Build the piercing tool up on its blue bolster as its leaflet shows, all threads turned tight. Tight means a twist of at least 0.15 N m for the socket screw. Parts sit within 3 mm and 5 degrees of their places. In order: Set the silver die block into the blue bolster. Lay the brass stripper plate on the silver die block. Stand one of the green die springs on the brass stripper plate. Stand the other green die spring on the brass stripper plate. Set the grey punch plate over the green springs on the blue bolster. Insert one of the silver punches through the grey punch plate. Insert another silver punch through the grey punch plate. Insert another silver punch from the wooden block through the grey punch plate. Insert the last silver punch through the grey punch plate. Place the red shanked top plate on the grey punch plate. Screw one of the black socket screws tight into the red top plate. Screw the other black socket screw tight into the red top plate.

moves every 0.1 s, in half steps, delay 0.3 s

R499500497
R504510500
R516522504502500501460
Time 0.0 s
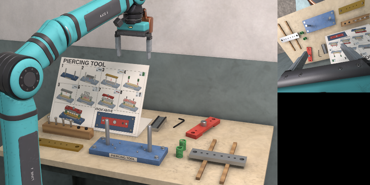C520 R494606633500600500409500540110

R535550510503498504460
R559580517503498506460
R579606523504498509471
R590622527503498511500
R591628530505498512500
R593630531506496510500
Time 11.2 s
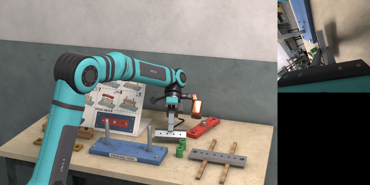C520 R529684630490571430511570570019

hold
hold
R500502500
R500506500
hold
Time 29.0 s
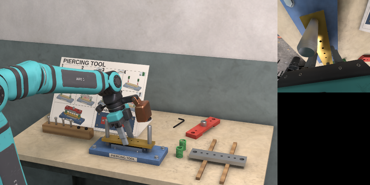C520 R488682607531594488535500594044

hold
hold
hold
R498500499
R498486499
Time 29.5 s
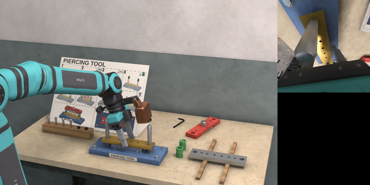C520 R488682607531595489535500594056

R500470500
R505452503500496500500
R516444509500490500496
R544446529500474496500
R574456548499458493500
R603472566499438490500
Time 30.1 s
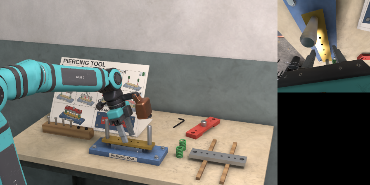C520 R489678608531595489535500594056

R620482571500426488500
R627492552502418485500
R627494522503414483500
R610494483504418484500
R593494451505426487500
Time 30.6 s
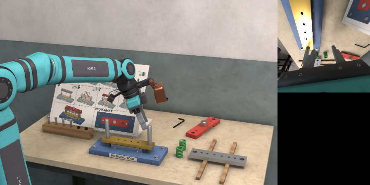C520 R504670618536593499503500600052

R578500429507432488500
R569508417509438489500
R559520414508442490500
R545538427507454492500
R533552445504466493500
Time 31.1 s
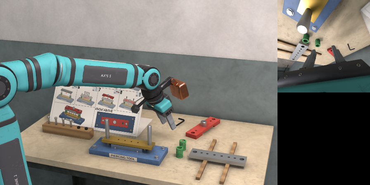C520 R528669613538589526444500583052

R519552469502480497500
R509544484
R501526494
hold
hold
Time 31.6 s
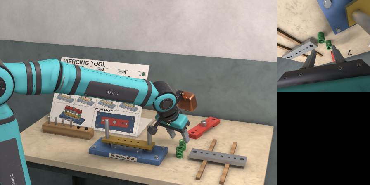C520 R536677601532586539423500564052

R498502499
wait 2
R498516499
R498532499
R498552499
R501560498
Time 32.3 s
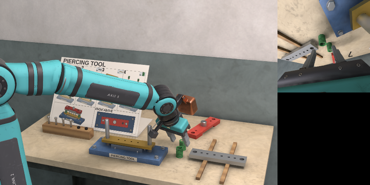C520 R536679601532586539423500564052

R499554497
R499540497
R498522499
hold
hold
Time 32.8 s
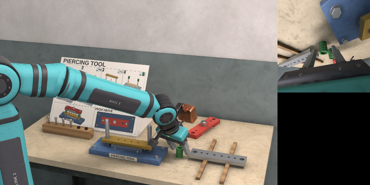C520 R537689601532586539423500564052

hold
R498500499500500500460
R498500499500500500460
R498500499500500500460
hold
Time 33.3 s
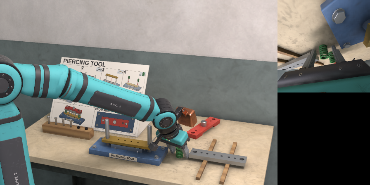C520 R537691601532586539423500564052

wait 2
R499492497
R499478497
R497446501
R494412503
R482384513
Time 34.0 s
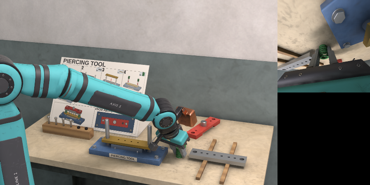C520 R536691601532586539423500564026

R465376526
R445388538500502500500
R421408543501504498500
R407426528500506500500
R399436497503506499500
